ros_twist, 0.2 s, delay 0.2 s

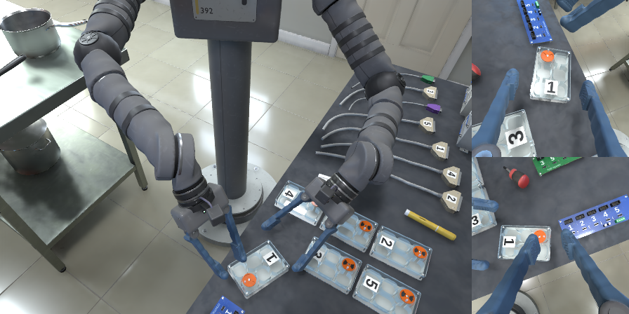R 743 84 116, 37 43 -83, 76 -65 1, 34. L 676 195 83, 45 -61 -65, -79 -61 2, 97. Camera 1019 126 756, -66 -7 -75, -10 99 0

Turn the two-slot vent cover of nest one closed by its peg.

right_twist: {linear: {x: 0.001, y: -0.005, z: 0.006}, angular: {x: 0.00, y: 0.00, z: 0.00}}
right_gripper: {position: 0.034}
left_twist: {linear: {x: -0.002, y: 0.008, z: 0.010}, angular: {x: 0.00, y: 0.00, z: 0.00}}
left_gripper: {position: 0.097}
